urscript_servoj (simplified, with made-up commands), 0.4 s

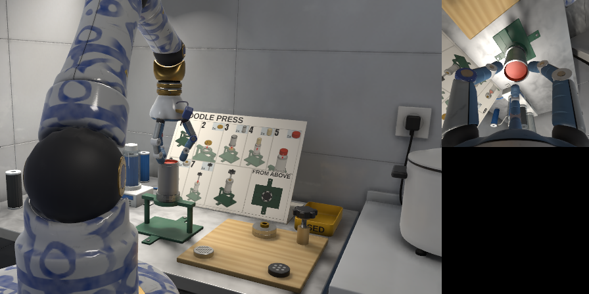R joints -26 37 -11 76 7 68 -103, 574 175 975, 0 -1 -100, -47 88 -1, 50, tips 0 -33 147, 28 16 147, -29 16 147. Torso joints 508. Base. Camera -317 -340 1202, 90 38 -19, 40 -92 4
servoj([-0.4511, 0.6482, -0.1905, 1.3201, 0.1153, 1.1885, -1.8018])
rq_move(165)
set_thumb([0.000, -0.033, 0.147])
set_index([0.028, 0.016, 0.147])
set_middle([-0.029, 0.016, 0.147])
set_torso([0.508])
set_base([0.000, 0.000, 0.0000])

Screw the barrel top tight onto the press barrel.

servoj([-0.4165, 0.6351, -0.1816, 1.2815, 0.1125, 1.2448, -1.8502])
rq_move(130)
set_thumb([0.000, -0.043, 0.147])
set_index([0.037, 0.021, 0.147])
set_middle([-0.038, 0.022, 0.147])
